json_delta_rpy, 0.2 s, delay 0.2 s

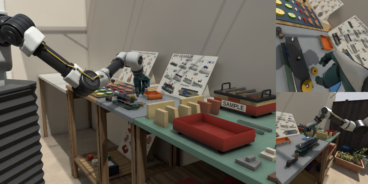R 567 -456 78, 0 0 -100, 100 3 0, 39, tips 15 20 124, 24 73 125, 7 74 126, -10 40 65, -21 39 59. Base. Camera -785 -1014 386, 90 38 -20, 38 -92 -1

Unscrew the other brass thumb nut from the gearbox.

{"arm": {"position": {"x": -19.6, "y": 7.4, "z": 6.0}, "rotation": {"roll": 0.3, "pitch": 0.0, "yaw": -21.5}}}
